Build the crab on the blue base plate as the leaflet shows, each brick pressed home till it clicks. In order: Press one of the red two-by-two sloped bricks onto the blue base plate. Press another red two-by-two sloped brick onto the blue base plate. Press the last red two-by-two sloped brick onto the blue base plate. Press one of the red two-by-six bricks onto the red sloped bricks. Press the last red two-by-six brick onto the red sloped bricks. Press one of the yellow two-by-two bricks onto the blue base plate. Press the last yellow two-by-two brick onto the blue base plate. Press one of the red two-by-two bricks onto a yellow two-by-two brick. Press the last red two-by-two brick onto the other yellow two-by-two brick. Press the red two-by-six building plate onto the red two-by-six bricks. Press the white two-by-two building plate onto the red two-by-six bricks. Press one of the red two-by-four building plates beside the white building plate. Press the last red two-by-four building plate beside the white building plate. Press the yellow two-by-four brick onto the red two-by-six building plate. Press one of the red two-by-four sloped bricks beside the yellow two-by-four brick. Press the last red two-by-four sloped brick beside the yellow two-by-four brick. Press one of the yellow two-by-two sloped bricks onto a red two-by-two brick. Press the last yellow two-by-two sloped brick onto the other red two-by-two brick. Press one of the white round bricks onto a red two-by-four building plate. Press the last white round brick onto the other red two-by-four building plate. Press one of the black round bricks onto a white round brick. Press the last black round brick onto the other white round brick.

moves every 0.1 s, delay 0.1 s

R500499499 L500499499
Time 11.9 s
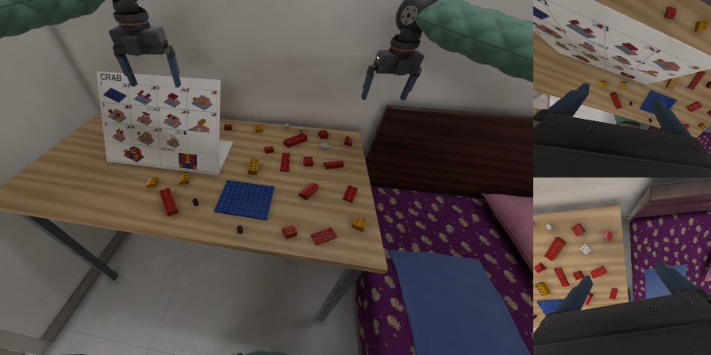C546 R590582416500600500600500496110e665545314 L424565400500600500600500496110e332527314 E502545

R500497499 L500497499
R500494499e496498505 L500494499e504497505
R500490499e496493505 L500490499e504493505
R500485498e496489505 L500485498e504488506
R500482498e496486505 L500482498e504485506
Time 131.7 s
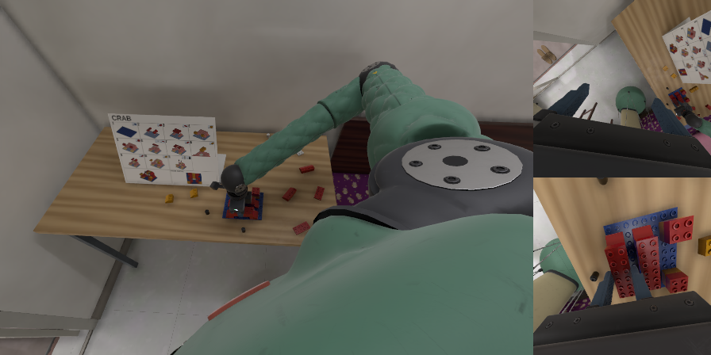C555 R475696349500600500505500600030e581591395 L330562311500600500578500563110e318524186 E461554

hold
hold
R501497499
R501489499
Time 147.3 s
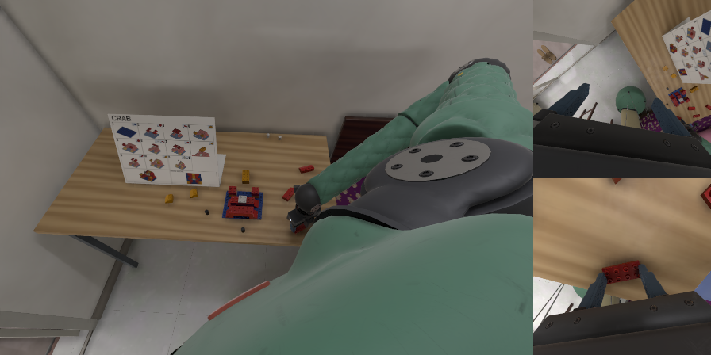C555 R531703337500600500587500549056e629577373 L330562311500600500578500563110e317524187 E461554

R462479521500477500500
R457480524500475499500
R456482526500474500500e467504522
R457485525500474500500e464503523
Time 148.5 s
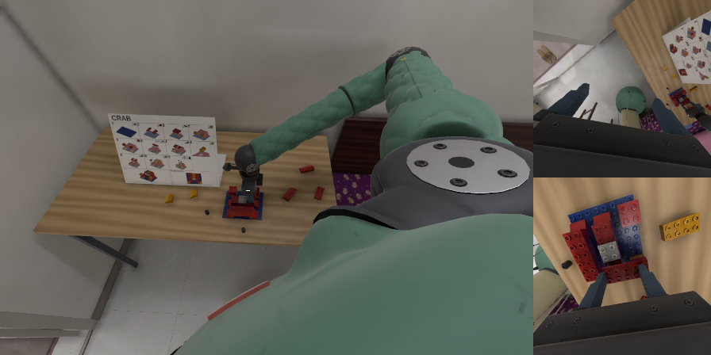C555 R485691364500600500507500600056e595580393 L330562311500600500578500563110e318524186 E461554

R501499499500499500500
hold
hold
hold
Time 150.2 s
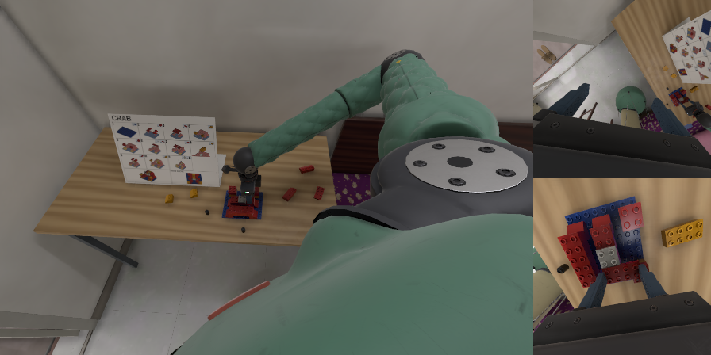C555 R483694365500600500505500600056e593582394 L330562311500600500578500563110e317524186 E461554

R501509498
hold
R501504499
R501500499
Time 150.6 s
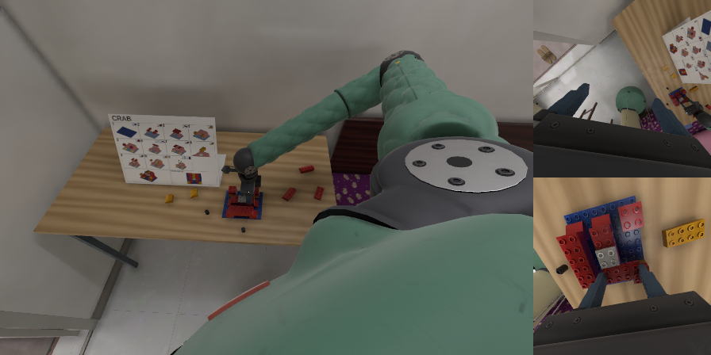C555 R483695365500600500505500600056e592583394 L330562311500600500578500563110e317524187 E461554

R501499498
hold
hold
hold
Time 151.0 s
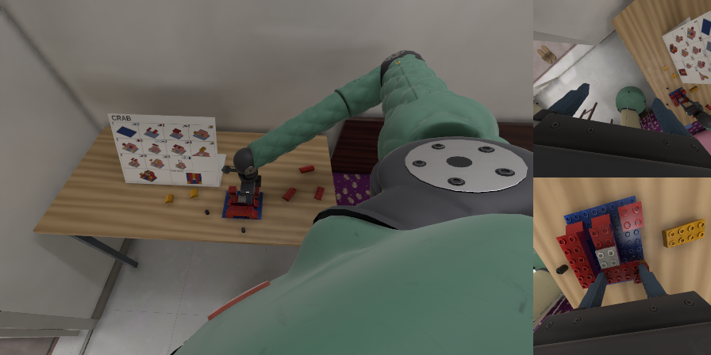C555 R484695365500600500505500600056e593583393 L330562311500600500578500563110e318524186 E461554

R501499499500500500510
hold
hold
hold
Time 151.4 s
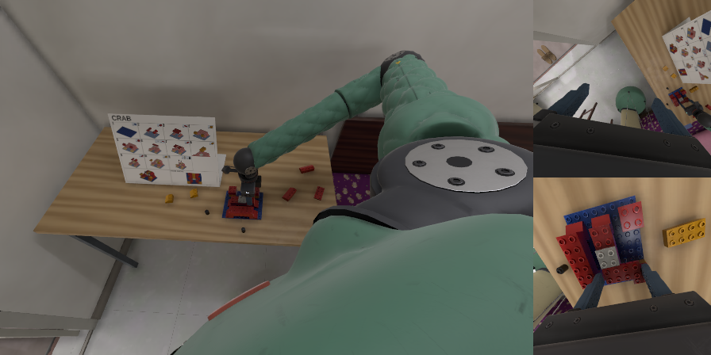C555 R484695365500600500505500600066e593583394 L330562311500600500578500563110e318524186 E461554

R501497499
R502490499
R507482500500501500500
R525482503500503500500e523485494
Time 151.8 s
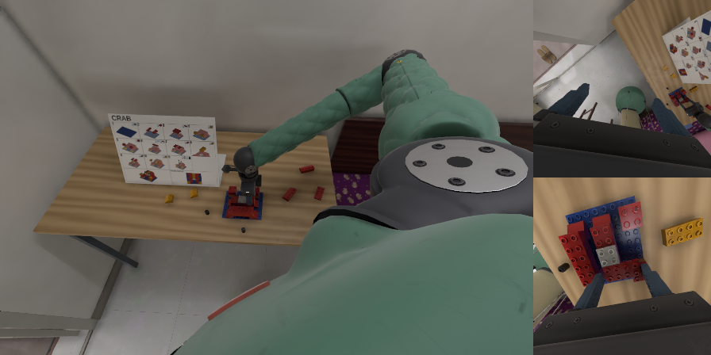C555 R484692364500600500505500600066e593582393 L330562311500600500578500563110e318524186 E461554

R545488506500506500500e539480487
R555495508500507500500
R557500508500508500500
R556504507500508500500
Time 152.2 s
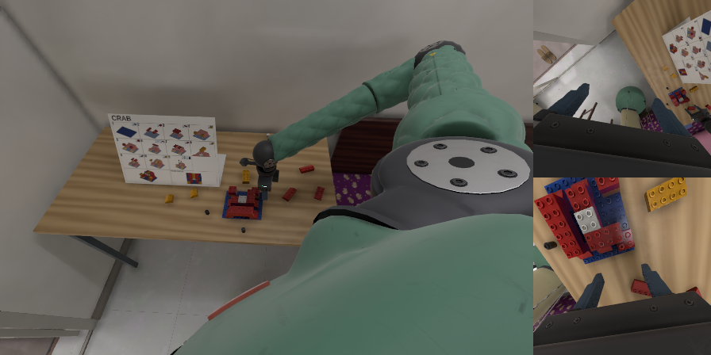C555 R502688367500600500514500599066e609574388 L330562311500600500578500563110e317524186 E461554

R557507508500508500500
R556508508500507500500
R556508508501507500500
R556508507501507500500
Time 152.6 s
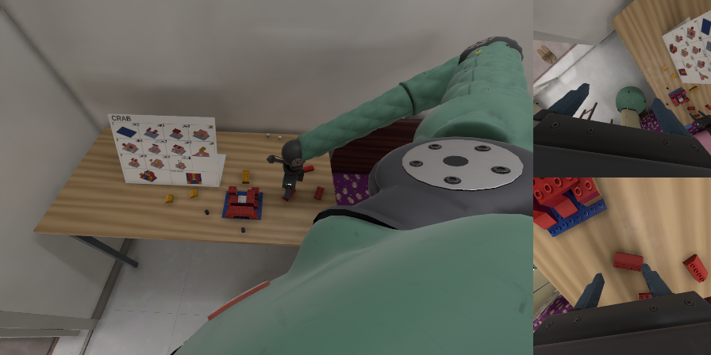C555 R525692371500600500525500597066e628567376 L330562311500600500578500563110e317524186 E461554

R556509506500508500500
R553509506500508500500
R548508506500507499500
R536506505500505499500
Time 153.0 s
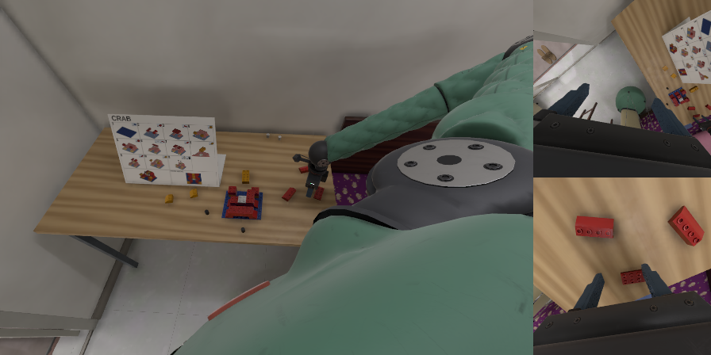C555 R548696374500600500535500594066e642559365 L330562311500600500578500563110e317524186 E461554

R522504503
R510501500500501500500
hold
hold
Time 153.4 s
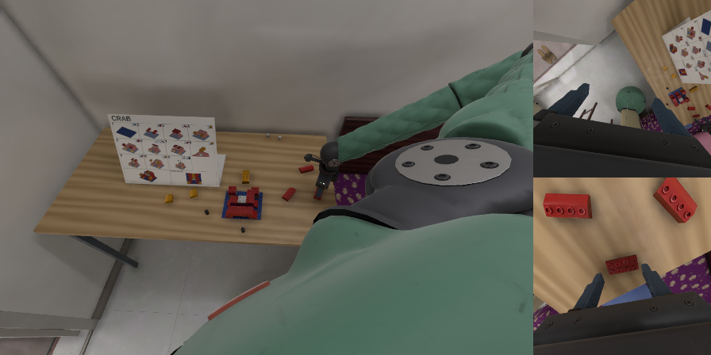C555 R556698376500600500539500592066e646556360 L330562312500600500578500563110e317524187 E461554

hold
R500507499
R500516499
R500519499
R500516499
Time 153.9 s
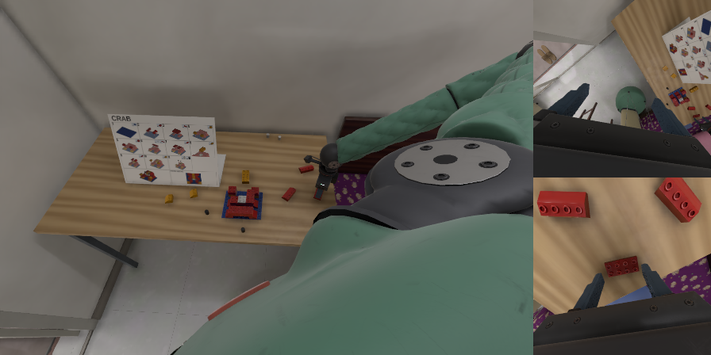C555 R556701376500600500539500592066e645557362 L330562311500600500578500563110e317524187 E461554

R500509499
hold
hold
hold
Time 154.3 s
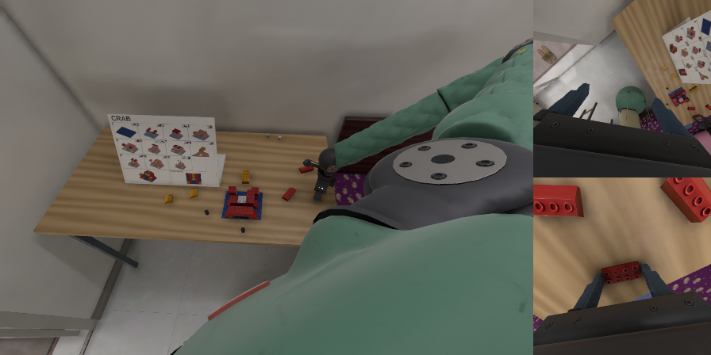C555 R556706375500600500539500592066e643560363 L330562311500600500578500563110e317524186 E461554

hold
hold
R500499499500501500460
R500498499500500500460
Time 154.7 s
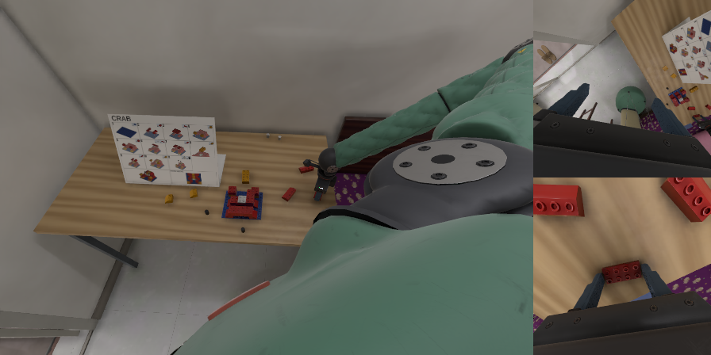C555 R556706376500600500539500592066e643560364 L330562311500600500578500563110e317524187 E461554

R500498499500500500460
R500500499501500500490
R497495498501500500490
R492489498500499500490
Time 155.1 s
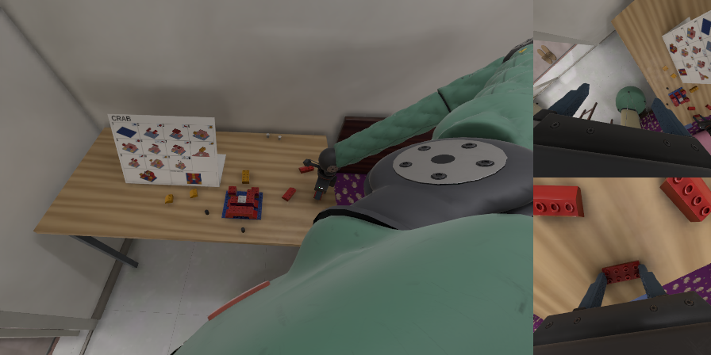C555 R556706376500600500539500592056e643560363 L330562311500600500578500563110e317524187 E461554

R481483497500498500500
R466480495500496500500
R455480494500495500500e479512520
R450483494500495500500e472515525
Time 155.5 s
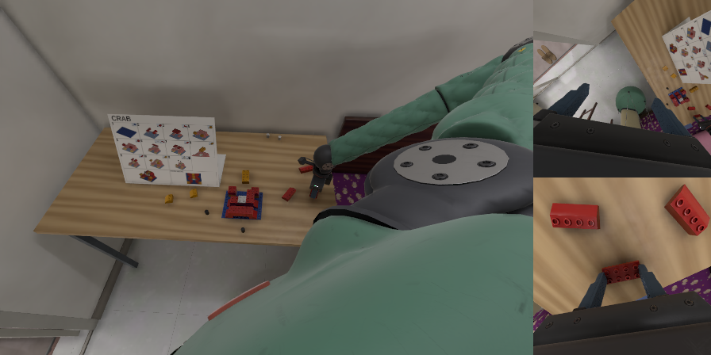C555 R548700375500600500536500593056e641560365 L330562311500600500578500563110e317524186 E461554

R449486494500495500500e468516527
R449488493500494500500e465519527
R449488493500494500500e461518528
R449489493500494500500
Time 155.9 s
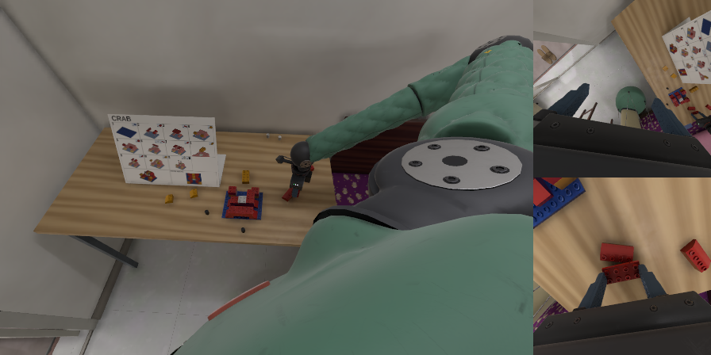C555 R528695372500600500529500596056e630566374 L330562311500600500578500563110e317524186 E461554

R449490493500494500500
R449492493500494500500
R448493493500495501500
R449494493500495501500e450516523
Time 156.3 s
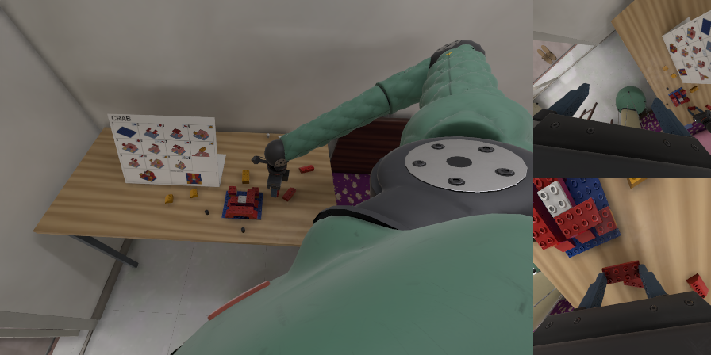C555 R506691370500600500520500598056e614573385 L330562311500600500578500563110e317524186 E461554

R449494494500494500500e448513523
R448495494501494500500e446514521
R449497493500494500500e446514518
R452500493500495500500
